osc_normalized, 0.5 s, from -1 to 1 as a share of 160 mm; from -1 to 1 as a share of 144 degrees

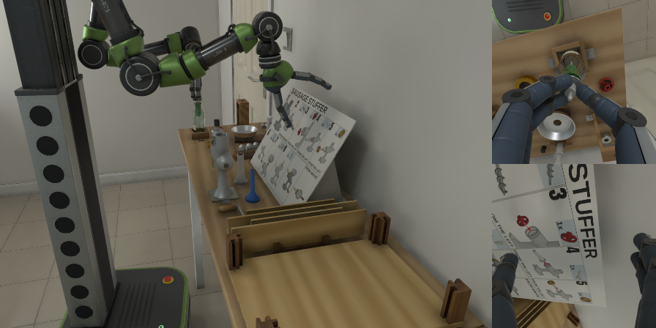R 639 -223 265, 72 0 -69, 69 0 72, 126, tips 0 -75 146, 12 74 147, -12 74 147. L 320 301 171, -1 1 -100, 17 98 0, 4, tips 0 11 146, 12 -10 147, -12 -12 146. Base. Camera 384 -1276 545, 8 92 -40, 100 -9 -1

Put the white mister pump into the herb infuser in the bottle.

[0.000, 0.000, 0.000, 0.000, 0.000, 0.000, -1.00, 0.000, 0.000, 0.000, 0.000, 0.000, 0.000, 0.000, 0.000, 0.000, 0.404, 0.032, 0.170, -0.002, -0.006, -0.023, 0.17, 0.000, 0.156, 0.001, 0.000, -0.176, -0.006, 0.000, -0.179, -0.005, 0.000, 0.000, 0.000]
